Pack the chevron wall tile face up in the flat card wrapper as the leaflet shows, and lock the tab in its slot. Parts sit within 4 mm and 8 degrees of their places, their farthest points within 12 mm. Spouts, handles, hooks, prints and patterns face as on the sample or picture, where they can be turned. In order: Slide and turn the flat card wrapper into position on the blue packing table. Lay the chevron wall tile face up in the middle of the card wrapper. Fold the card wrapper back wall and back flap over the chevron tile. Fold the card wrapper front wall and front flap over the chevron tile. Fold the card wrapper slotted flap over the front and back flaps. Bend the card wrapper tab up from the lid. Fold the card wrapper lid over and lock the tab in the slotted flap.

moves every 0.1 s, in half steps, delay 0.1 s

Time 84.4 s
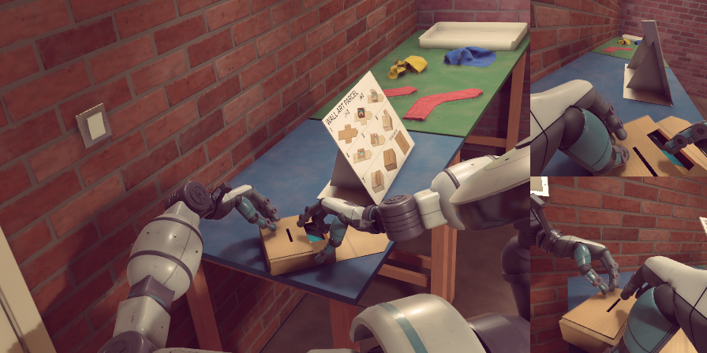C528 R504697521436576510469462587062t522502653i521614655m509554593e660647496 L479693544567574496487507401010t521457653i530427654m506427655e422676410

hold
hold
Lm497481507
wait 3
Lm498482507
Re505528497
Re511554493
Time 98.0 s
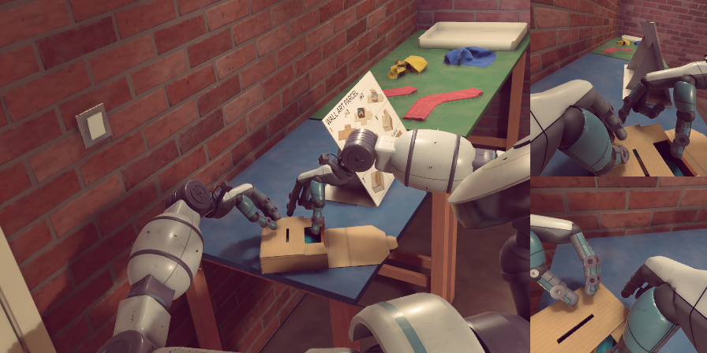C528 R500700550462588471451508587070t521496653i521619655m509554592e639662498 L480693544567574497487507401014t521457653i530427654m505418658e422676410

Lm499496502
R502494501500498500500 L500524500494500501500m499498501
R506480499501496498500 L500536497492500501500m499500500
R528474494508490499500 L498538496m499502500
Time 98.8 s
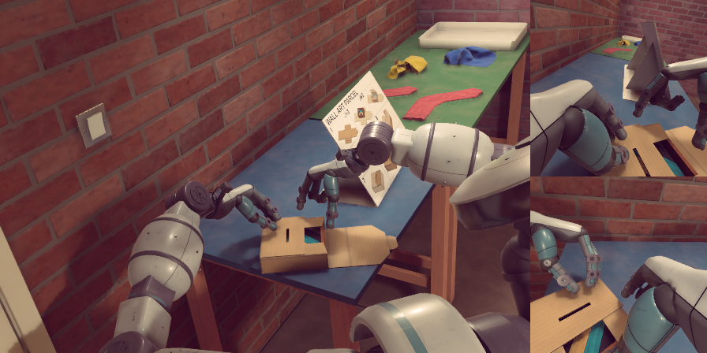C528 R510694546466591475441500581070t521496653i521619655m509554592e651661497 L480693544567574497487508401014t521457653i530427654m506417657e422677410

R591494473521472499500e595502471 Lm498511498
R576498476516474500500e578502473 Lm498513497
R555500485511480499500 Lm499514497
R528502494506490499500 Lm499511498
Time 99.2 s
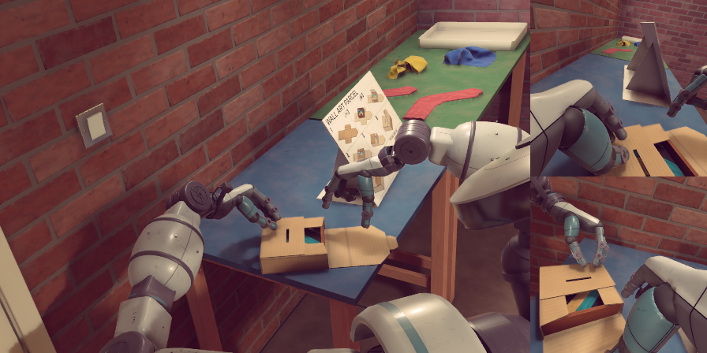C528 R529693541470594484427488567070t521496653i521619655m509554592e670661491 L480693544567574497487508401011t521457653i530427654m506423656e422677410

R508502499
Lm499502501
Lm499498502
Lm499495503
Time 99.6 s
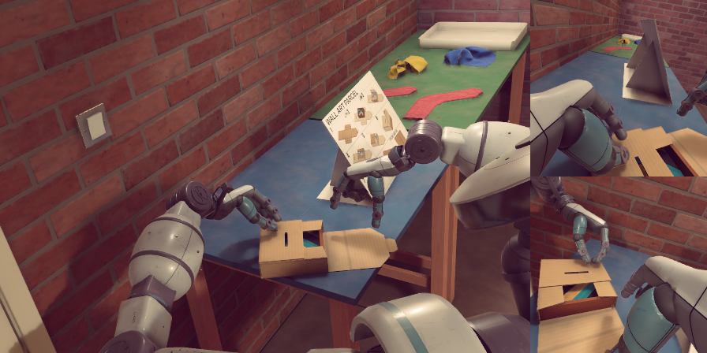C528 R533692540470594485424486564070t521496653i521619655m509554592e674661489 L480694544567574496487506401005t521457653i530427654m506435651e422677410

Lm499493504
Lm499492505
R496502502 Lm499491506
Lm500489506
Lm500488506
Lm499487507
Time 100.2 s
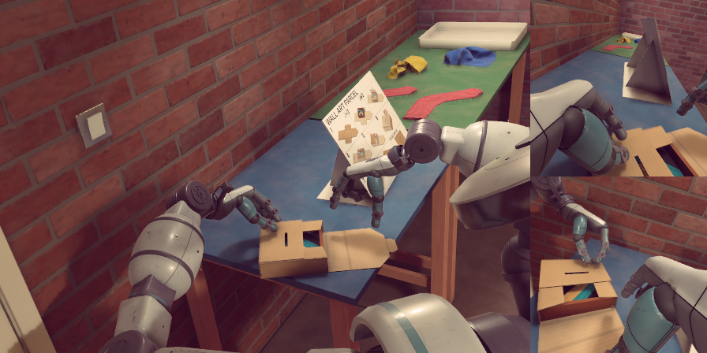C528 R533692539470594485424486564070t521496653i521619655m509554592e674661489 L480694544567574495487506401006t521457653i530427654m506434651e422676410

Lm499486507
R494504498 Lm499485507
R482504483500506503500 Lm498484508
R466504465502514507500 Lm498483508
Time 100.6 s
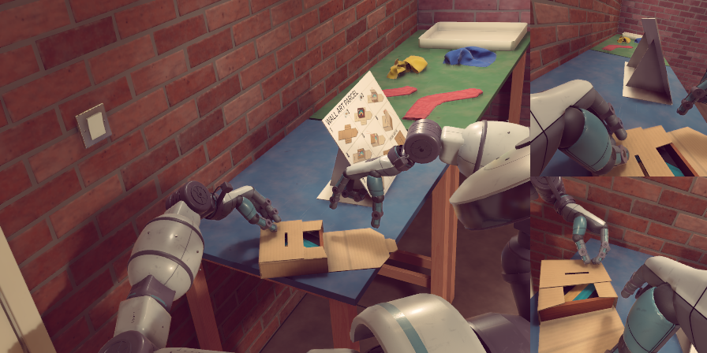C528 R532692539470594485424486564070t521496653i521619655m509554592e674661489 L480694544567574495487505401006t521457653i530427654m507433652e422676410

R447506445505524509500 Lm498482508
R435508430504528511500 Lm498481509
R431508427504530514500 Lm498480509
R430508434504532514500 Lm498479509
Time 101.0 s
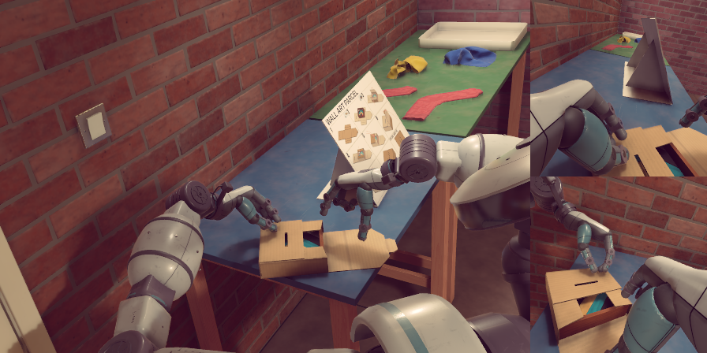C528 R523692528463593492435480574070t521496653i521619655m509554592e671665490 L480694543567574495487505401007t521457653i530427654m506432652e422676410

R427514450506532515500e433556508 Lm497478509
R427520467506532515500 Lm497477509
R425528481506532515500 Lm497476509
R427528495506532512500e407564498 Lm497475509
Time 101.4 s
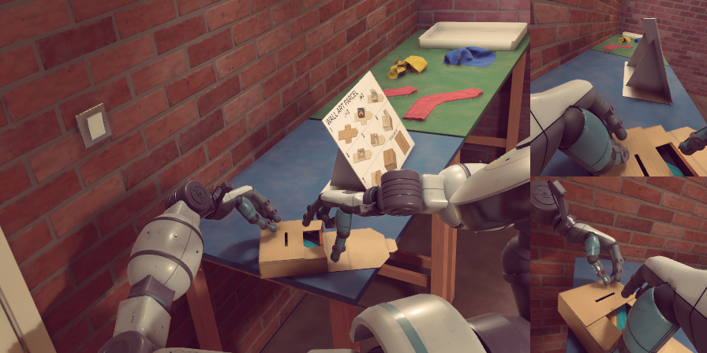C528 R508694516453588506456471585070t521496653i521619655m509554592e658677491 L480694543567574495487505401007t521457653i530427654m506431653e422676410

R435526507506530512500e413550497
R448518517505524509500 Lm497474509
R469516526503514505500 Lm497473509
R486510530500508503500 Lm497472509
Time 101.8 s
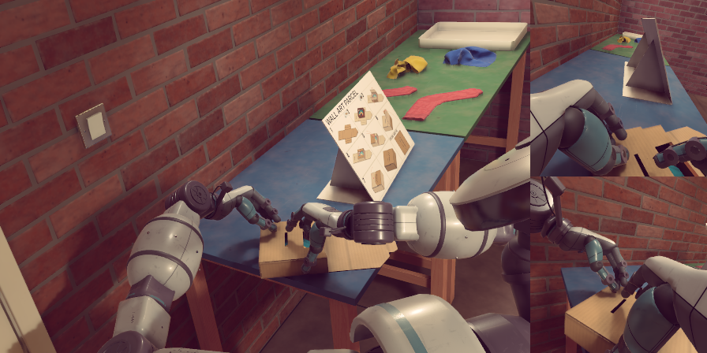C528 R494697516448583519477465591070t521496653i521619655m509554592e642688490 L480693543567574495487505401007t521457653i530427654m506431653e422676410

R500508528
R506506525 Lm497473509
R510506523
R512506520
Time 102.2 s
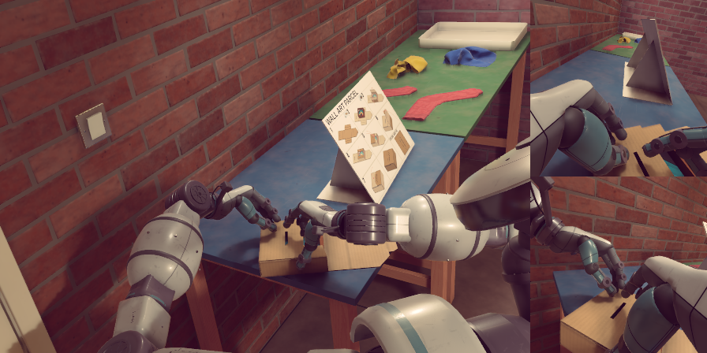C528 R493698521447582521481464591070t521496653i521619655m509554592e640689490 L479693543567574495487505401009t521457653i530427654m506427654e422676410

R518506519e523492500 Lm498475508
R521506519 Lm498477508
R522506520
R518506519 Lm497481507
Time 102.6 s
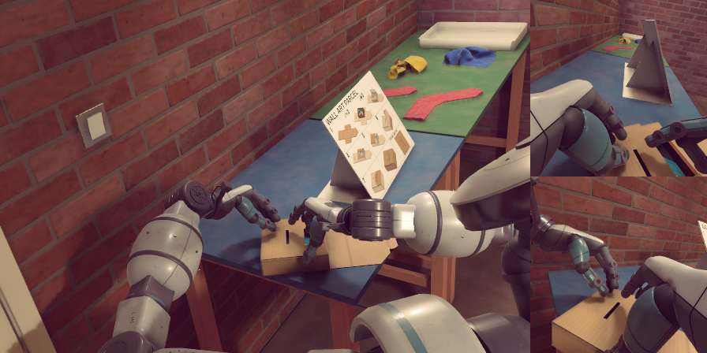C528 R497698524447582521481464591070t522496653i521619655m509554592e644688490 L479693543567574496487506401011t521457653i530427654m506423656e422676410

R512506517 Lm497483506
R503506515 Lm497485505
Rt498502499 Lm496486504
R495504509t497502499 Lm496488504
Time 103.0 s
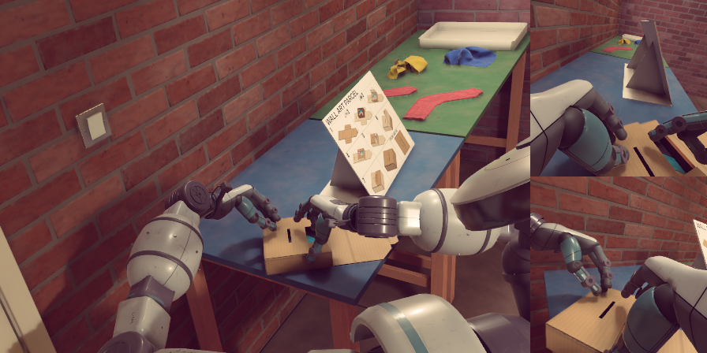C528 R500698527447582521481464591071t523495653i521619655m509554592e647688489 L479693543567574496487507401013t521457653i530427654m506421657e422676410

Rt497503500 Lm496489504
Rt497504500 Lm497491504
Lm497492503
Rt497505501 Lm497493503
R499506504 Lm497495503
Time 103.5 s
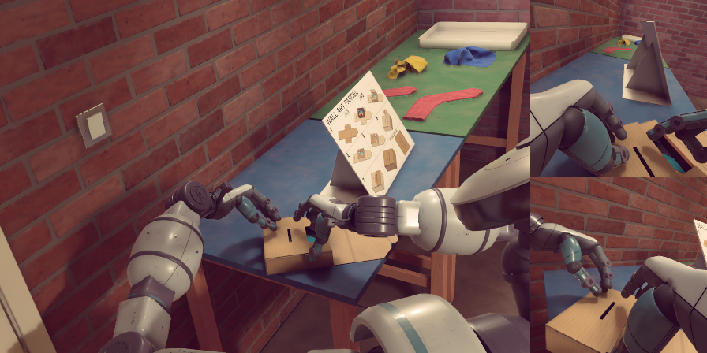C528 R500698527447582521481464591071t522495652i521619655m509554592e646688489 L480693544567574496487507401012t521457653i530427654m506421657e422676410

R500506497t498505501 Lm497496503
R506508492t498506501 Lm497497503
R519510492e522498497 Lm498497502
R527510498t499502501 Lm498498502
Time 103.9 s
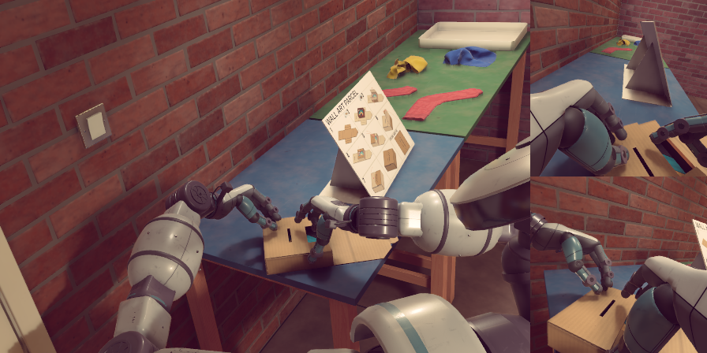C528 R501698525447582521481464591067t520499653i521619655m509554592e647688489 L480693544567574496487507401012t521457653i530427654m505422656e422676410

R524506512t501498500 Lm498499502
R518506522t502497500 Lm498500502
R517506527t501497499
R519506528 Lm498501501
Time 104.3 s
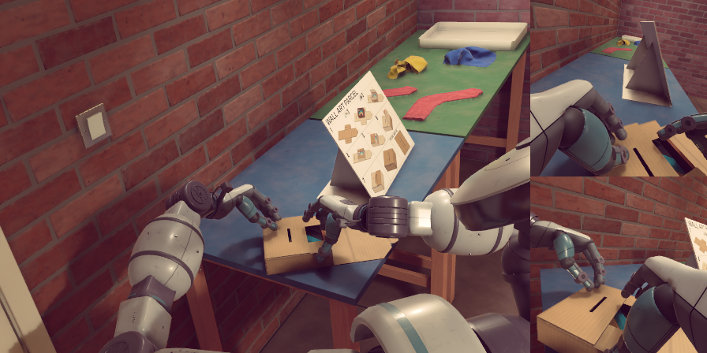C528 R507699528447582521481464591070t524496653i521619655m509554592e654688488 L480693544567574497487507401012t521457653i530427654m505423656e422677410

R519504528 Lm499502501
R519504528t496502500e521486499 Lm499503501
R520504526t496503500 Lm499503501
R518502519t495504501 Lm499504500
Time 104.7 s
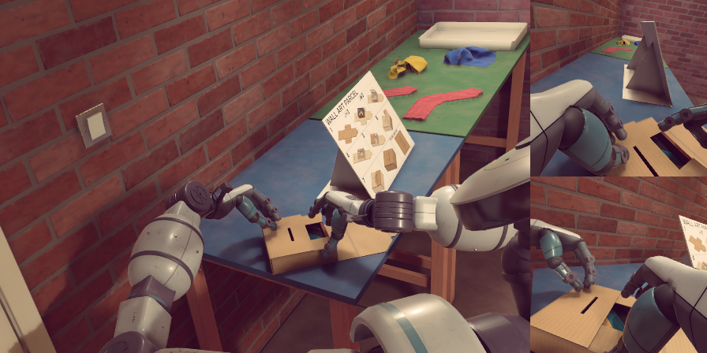C528 R510699532447582521481465592073t524493653i521619655m509554592e657687488 L480693544567574497487507401011t521457653i530427654m506424656e422677410

R512502504t495505501
R508502493496498502500t494505501
R506502489485496509500t495505500 Lm499502501
R506502492478494515500t499502500
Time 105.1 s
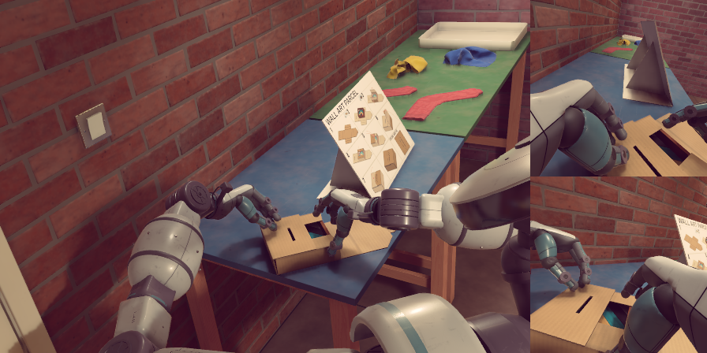C528 R513699531446582519481466592068t519497653i521619655m509554592e660686487 L480693544567574496487507401010t521457653i530427654m506427654e422677410

R505502497472492519500t502499500
R504502501472492519500t503498500e527498491
R503504502476492517500
R502502501483494512500
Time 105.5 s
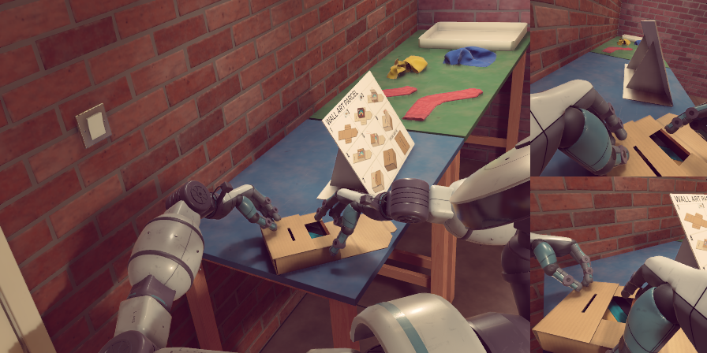C528 R514698529435576501480482596068t520498653i521619655m509554592e665687485 L480693544567574496487507401010t521457653i530427654m506427654e422676410

Rt501499500
hold
Lm499502502
hold
R498506503500500497500
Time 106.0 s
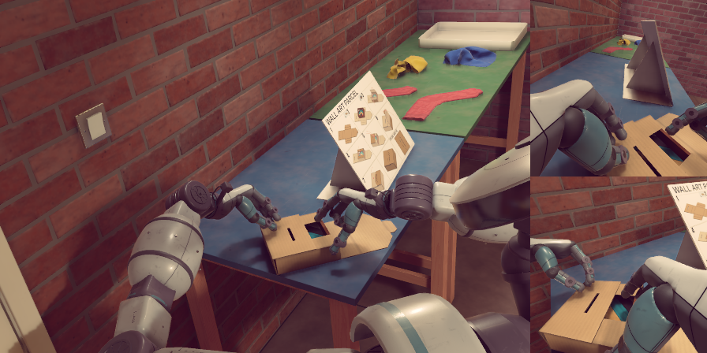C528 R514698529432573496479486597070t521496653i521619655m509554592e667687484 L480693544567574496487507401009t521457653i530427654m506427654e422676410

R498510503500496490500
R499514504504490483500
R499518507504486475500
R498518512504484473500 Lm499501501
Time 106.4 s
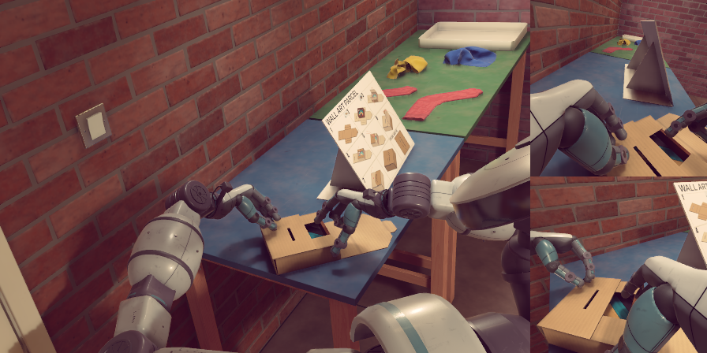C528 R514700529437578494475486596070t521496653i521619655m509554592e666684485 L480693544567574496487507401009t521457653i530427654m506427655e422676410

R498512516504486473500e480448525
R499506517503486474500
R499498514504484473500
R498498509504482470500
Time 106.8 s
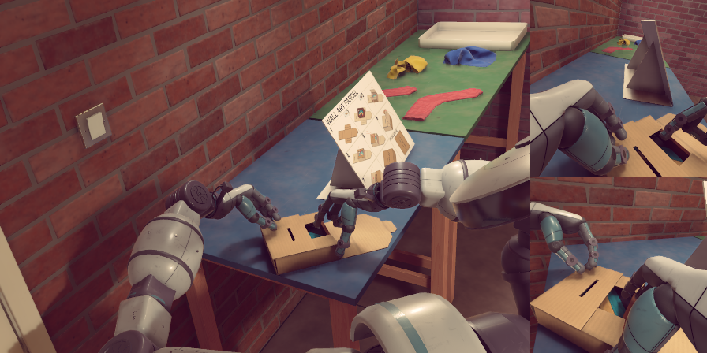C528 R515702531454588491462489592070t521496653i521619655m509554592e663674490 L480693544567574496487507401009t521457653i530427654m506427655e422676410

R502500501505484468500
R505506494504484470500
R508508493503488477500
R512508497501492486500
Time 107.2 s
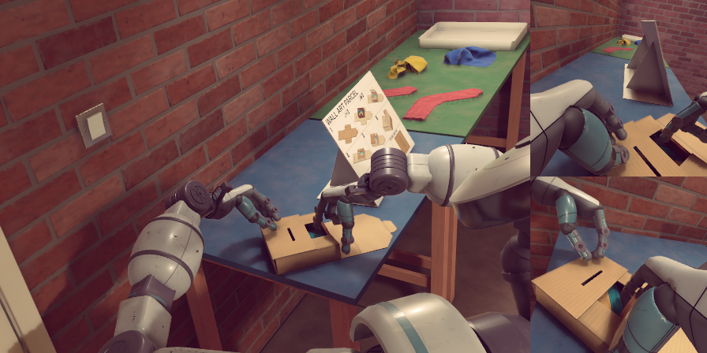C528 R517702531475596490450496586070t521496653i521619655m509554592e657665494 L480693544567574496487507401009t521457653i530427654m506427655e422676410

R512508502e507488501
R509506505
R505504507 Lm500500501
R499502504500500500500
